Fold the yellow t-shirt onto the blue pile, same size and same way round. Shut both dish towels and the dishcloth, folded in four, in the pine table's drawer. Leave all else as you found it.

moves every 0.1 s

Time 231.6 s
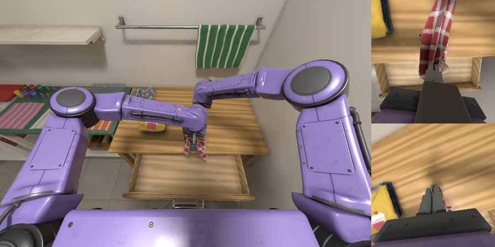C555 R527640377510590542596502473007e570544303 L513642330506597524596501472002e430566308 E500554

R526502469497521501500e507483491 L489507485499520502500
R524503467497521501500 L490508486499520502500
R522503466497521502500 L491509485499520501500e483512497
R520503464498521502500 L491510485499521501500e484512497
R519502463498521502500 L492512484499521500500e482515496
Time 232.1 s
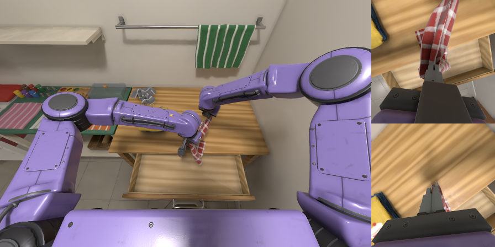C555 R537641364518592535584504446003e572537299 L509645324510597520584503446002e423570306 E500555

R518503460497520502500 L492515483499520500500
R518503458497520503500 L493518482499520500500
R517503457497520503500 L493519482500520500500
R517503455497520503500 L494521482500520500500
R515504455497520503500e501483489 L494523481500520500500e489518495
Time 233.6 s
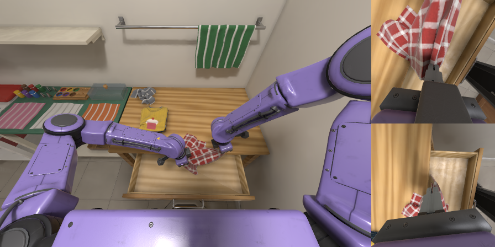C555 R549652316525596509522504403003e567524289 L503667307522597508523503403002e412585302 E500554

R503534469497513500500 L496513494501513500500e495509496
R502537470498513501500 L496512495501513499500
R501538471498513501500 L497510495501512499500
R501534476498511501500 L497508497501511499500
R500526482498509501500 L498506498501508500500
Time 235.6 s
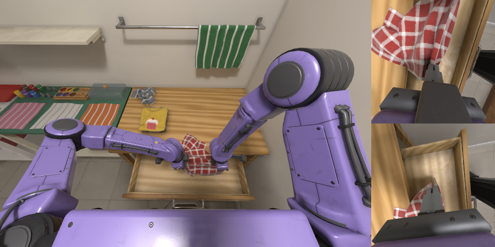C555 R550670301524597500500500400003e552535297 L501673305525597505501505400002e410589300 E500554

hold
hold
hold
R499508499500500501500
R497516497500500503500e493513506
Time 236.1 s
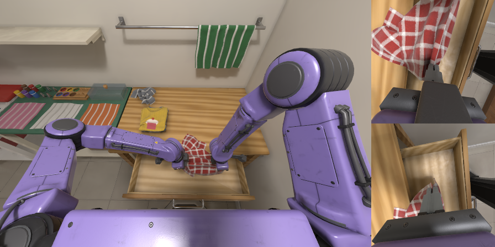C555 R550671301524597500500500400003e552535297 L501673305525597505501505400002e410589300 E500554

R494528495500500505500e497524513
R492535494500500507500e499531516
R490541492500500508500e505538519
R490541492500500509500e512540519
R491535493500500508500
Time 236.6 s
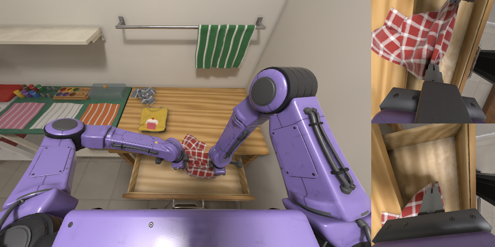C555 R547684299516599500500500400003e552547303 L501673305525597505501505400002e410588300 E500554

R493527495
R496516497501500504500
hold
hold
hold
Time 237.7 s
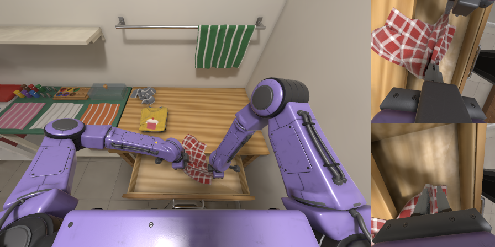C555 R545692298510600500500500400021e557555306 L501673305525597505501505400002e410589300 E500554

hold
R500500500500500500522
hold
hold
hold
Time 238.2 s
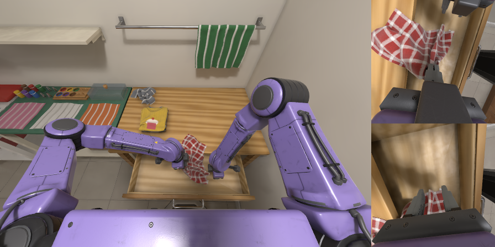C555 R545692298510600500500500400043e557555306 L501673305525597505501505400002e410588300 E500554

hold
hold
hold
hold
R503487500
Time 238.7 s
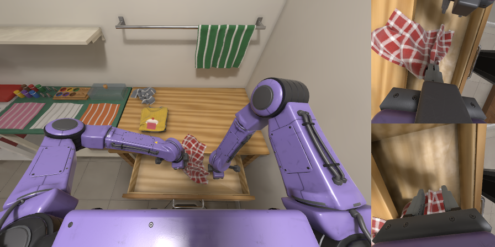C555 R545692298510600500500500400043e557555306 L501673305525597505501505400002e410588300 E500554

R505474501500500501500
R507459504500500502500
R507452506500501504500
R504453510500503504500e496449475
R500459517501505504500e501458477
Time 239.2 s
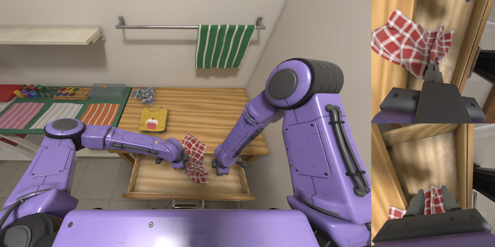C555 R547677300506600500499500400043e558539300 L501673305525597505501505400002e410589300 E500554

R493468530502508504500e520474485
R487474543503511504500e538489493
R482481553503513504500e543502501
R479486557503514504500e534511505
R478495556503514503500e516517510
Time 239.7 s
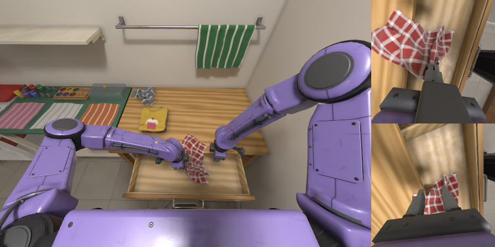C555 R542666316501600504484504401043e569534297 L501673305525597505501505400002e409588300 E500554

R476502554504513502497e502520512
R475512550504512501500
R475519548504512501500
R479522540504510501500
R483520530503508501500
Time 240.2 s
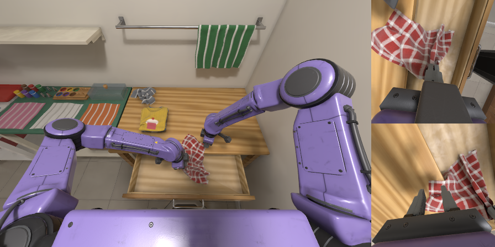C555 R533671336501600508467508406040e567545303 L501673305525597505501505400002e410588300 E500554

R490513517
R494506508
hold
hold
hold
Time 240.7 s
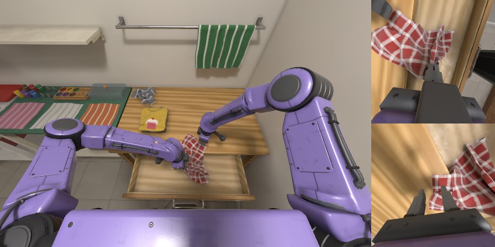C555 R530674341500600509464509407040e564549305 L501673305525597505501505400002e410588300 E500554

hold
R501508498499502500500
R502517495497505501500
R502526493493508501500
R502530493491510501500
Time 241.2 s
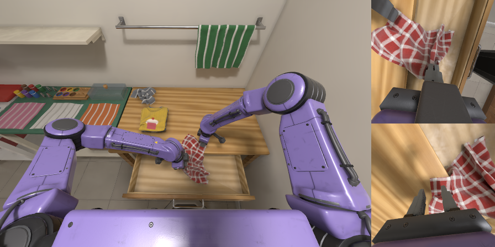C555 R530679340500600505459505409040e564553306 L501673305525597505501505400002e410588300 E500554

R501528495493508500500
R501524496496505500500
R500516498
R500509499
R500504500
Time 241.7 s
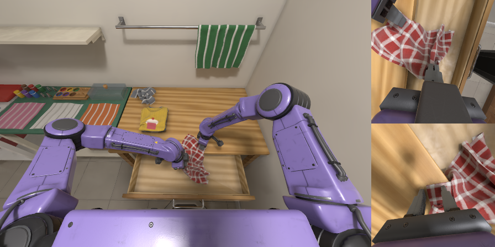C555 R531687338500600500453500412040e565561308 L501673305525597505501505400002e410588300 E500554

R500502500
hold
hold
R500501500500500500494
R499501498
R499501497500500500493
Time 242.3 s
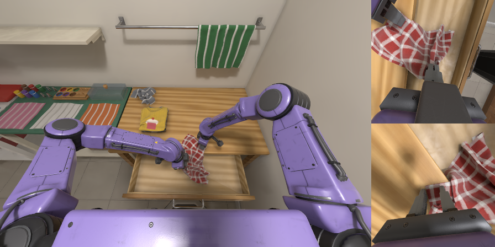C555 R530687338500600500453500412027e565562308 L501673305525597505501505400002e410588300 E500554

R498501496
R498501495500500500493
R497501495
R497501495500500500494
R497501495
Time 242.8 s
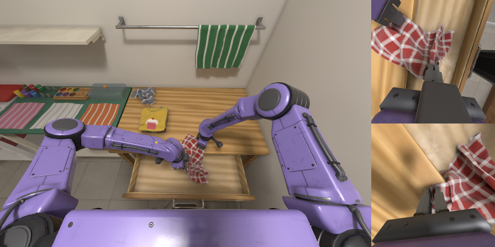C555 R529687337500600500453500412013e563561308 L501673305525597505501505400002e410588300 E500554

R498501495500500500495
R498501495
R498501495500500500495
R498501496
R498501497
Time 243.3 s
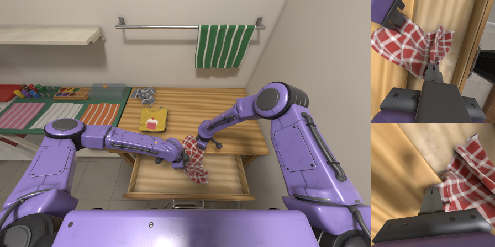C555 R529687335500600500453500412002e562560308 L501673305525597505501505400002e410588300 E500554

hold
R499501498
hold
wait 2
L501514505
L503529510e508518499
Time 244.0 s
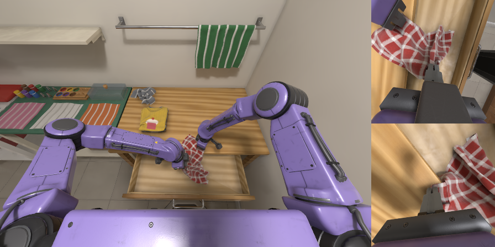C555 R528687335500600500453500412002e562560308 L501673305525597505501505400002e410589300 E500554

L504541513
L504543514
L502531510
hold
hold
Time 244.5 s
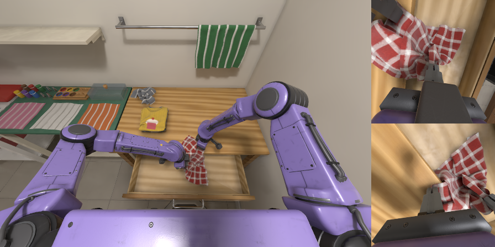C555 R528687334500600500453500412002e562560308 L502687310525597504501504400002e414596300 E500554

L500501501
hold
hold
L500500500500500500519
hold
L500500500
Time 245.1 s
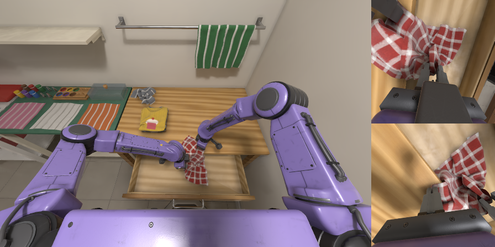C555 R528687334500600500453500412002e562560308 L502688310525597505501505400021e414596300 E500554

hold
L500500500500500500521
hold
hold
hold
R500500500 L498487500
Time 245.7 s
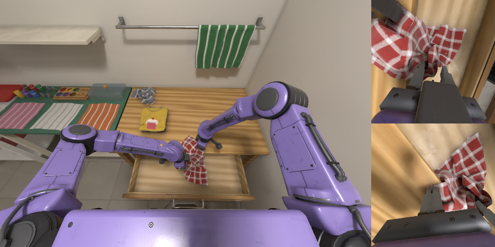C555 R528687334500600500453500412002e562560308 L502688310525597505501505400042e414596300 E500554

R501498500e504500500 L495473500e489486500
R502496501 L492457501e483475500
R503494502 L491450500e481471499
R504493503 L492452500500501500500e484471499
R506494504500498500500 L494460502500502501500e489478499
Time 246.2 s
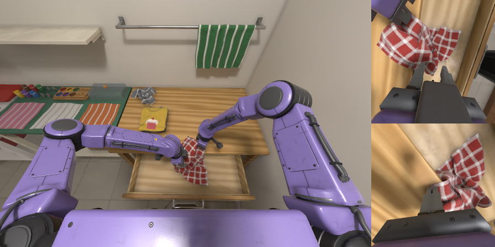C555 R529686335500600500453500412002e564559308 L500673310525597505501505400042e408588300 E500554

R510494507500495501500 L497471512500505502500
R516494510500492502500 L500480526499509503500
R522494512501490503500 L502486544499511503500
R527495514501489503500 L504490556499513503500e517494509
R529497514501489503500 L505494561500513503500e523501510
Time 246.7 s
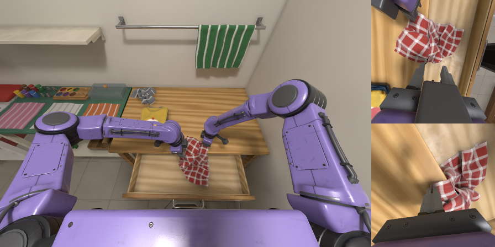C555 R536683339497600500462499407002e572559307 L499664322522598502489504401042e410582302 E500554

R528498514500489503500 L505498560501513503500e526506510
R526499512500491503500 L506504556501512503500e530509510
R524500511500492503500 L507510553502512503500e533512509
R523500511501493503500 L510517550503512503500e538516508
R521500511501494503500 L511523548503512503500e542519506
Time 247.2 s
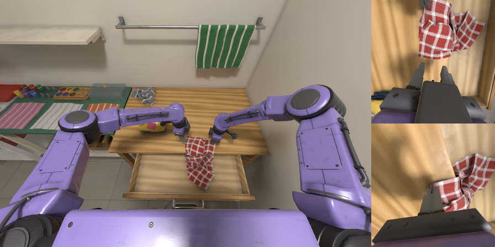C555 R546683344493600500475498403002e585562305 L502666344518598499471504404042e423586305 E500554

R518500509501495503500 L510523540503510503500e540519504
R513500506500496502500 L508520530503507502500
R507499503 L505513517502504501500
R503499501
hold
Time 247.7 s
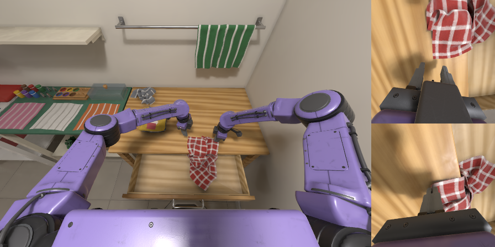C555 R551683346490600500480498402002e590564303 L505673356515599499462505408042e434591306 E500554

hold
hold
hold
hold
R500500500
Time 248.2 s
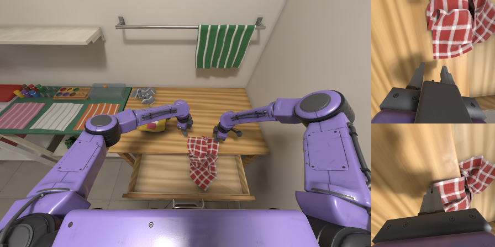C555 R551683346490600500480498402002e590564303 L505673356515599500462506408042e434591306 E500554

hold
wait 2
L505505498500497501500
L509511494499494502500
L514519490499489503500
L515523489499486504500
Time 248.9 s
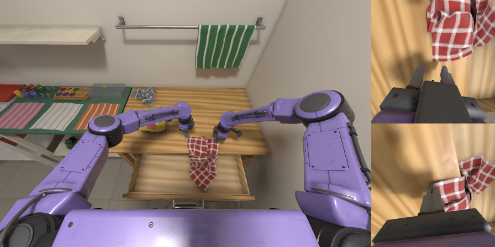C555 R551683346490600500480498402002e591564304 L507676355513599500467504406042e438592306 E500554

L514524490498484505500
L510523492498484505500
L507521495499488503500
L503518497
L501514499
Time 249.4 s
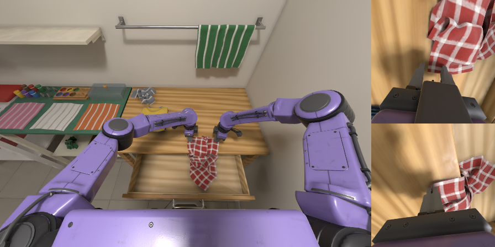C555 R551683346490600500480498402002e590564303 L511685352508600500485501401042e446596305 E500554

L500510500
hold
L500503500
hold
hold
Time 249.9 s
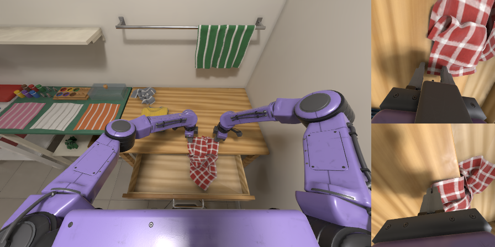C555 R551683347490600500480498402002e591564304 L511687352508600500485501401042e447597305 E500554

L500503499500500500492
L500503497500500500485e496505498
L499503496e495504499
L499503495500500500493
L498503494
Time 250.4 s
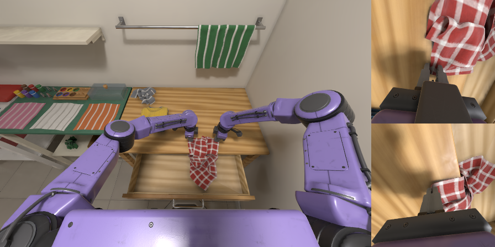C555 R551683346490600500480498402002e591564304 L511687351508600500485501401020e446597305 E500554

L499503494500500500493
L499503494
L499503495500500500496
L498503494
L498503495500501500495
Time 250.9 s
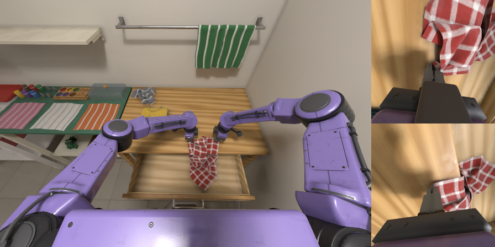C555 R551683346490600500480498402002e591564304 L511687349508600500486501401008e444597305 E500554

L498503495
L499503496
hold
hold
hold
R500497501501498499500 L497498499500498500500
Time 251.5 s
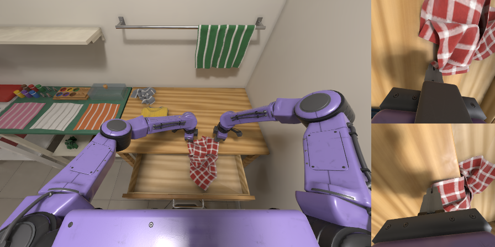C555 R551683346490600500480498402002e591564304 L511687348508600500485502401003e443596305 E500554

R501494501502496498500 L494492498501497501500
R501488502504493496500 L491484499503495502500
R501483502505491495500 L488475500504493503500
R501479502506490494500 L486470500505492504500e482477505
R502476502506490494500 L484467500505492504500e480476504
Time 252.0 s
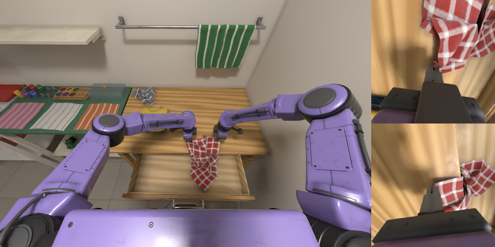C555 R552678347495600504489504401002e589559303 L507680347505600505492505400003e438590307 E500554

R503473502506490495500 L483466501505493504500
R503471503507492495500e499473492 L482464502506493503500
R503468503509494497500 L481463502508495502500
R503465503510497498500 L480461502510497501500
R503460503511499499500 L478459502511499501500e472470497
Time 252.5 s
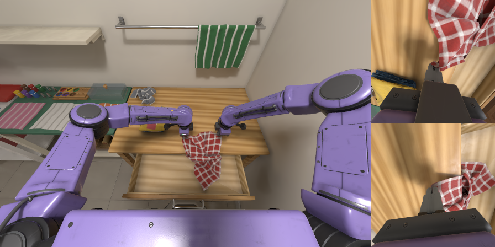C555 R553666348500599515500515401002e588547299 L500666348501599515500515401003e429579308 E500554

R504457503512500499500 L477456503512500501500e470471494
R504454503512500500500 L477455503512500501500e470473492
R504452503512500500500 L477453504512500500500e471471490
R504451503512500500500 L479452504512500500500e471472488
R503450503512500500500 L481451504511500500500e473473487
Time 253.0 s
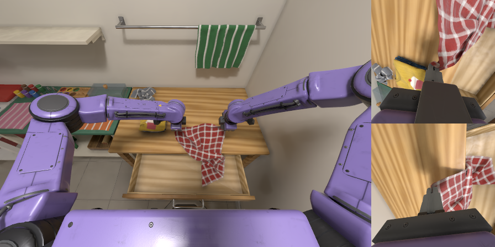C555 R555647349500595531500531405002e588531290 L491647349500595532500532405003e416567304 E500554

R502449503511500500500 L484450503511500500500e478474487
R501448504510500500500 L486449503510500501500e481475487
R500448504509500499500 L488448504509500501500e484475487
R500447505508500500500 L489447505508500501500e484475486
R499445505508500500500 L490445505508500500500e487476486
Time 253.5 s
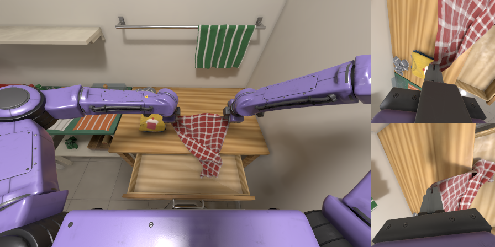C555 R555626351500589545500545411003e590519277 L485626351500589545500545411003e408557299 E500554

R499444505508500500500 L490444506508500500500e487477485
R497442506508500500500 L491443506508500500500e489477485
R497443506508500500500 L493443506508500500500e491479486
R497450505507500500500 L495451505507500500500e494483489
R498462504505500500500 L497462504505500500500
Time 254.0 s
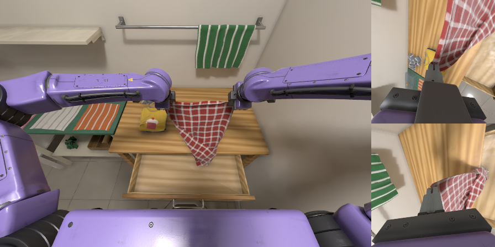C555 R554603353500584554500554416003e595514264 L482604353501584554500554416003e404548293 E500554

R499477503 L498477503
hold
hold
hold
R500500500501500500500
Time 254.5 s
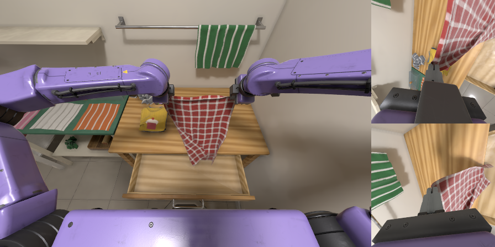C555 R554598354500583556500556417003e596513262 L481598354500583556500556417003e403546292 E500554

hold
hold
hold
hold
hold
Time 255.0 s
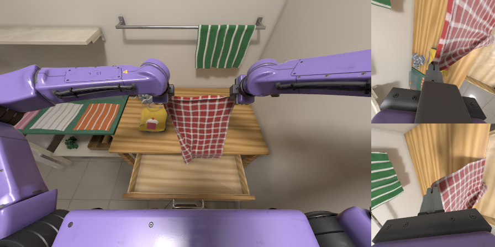C555 R554598354500583557500557417003e596513262 L481598354500583556500556417003e403546292 E500554

hold
hold
hold
hold
hold
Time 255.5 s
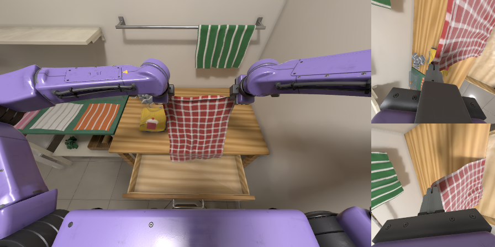C555 R554598354500583557500557417003e596513262 L481598354500583556500556417003e403546292 E500554

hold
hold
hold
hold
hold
